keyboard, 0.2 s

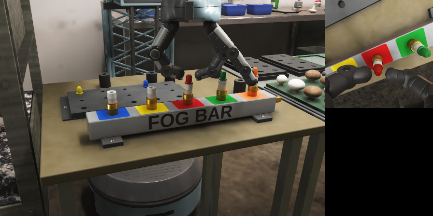R 57 185 600, 2 100 -2, 99 -2 -13, 20, tips 0 -23 158, 30 120 161, 0 20 161, -30 118 162. Camera 293, 0 39 92, 100 0 0

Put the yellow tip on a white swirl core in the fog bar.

> a20 r19 w11 index 0 0 -1 ring 0 2 -1
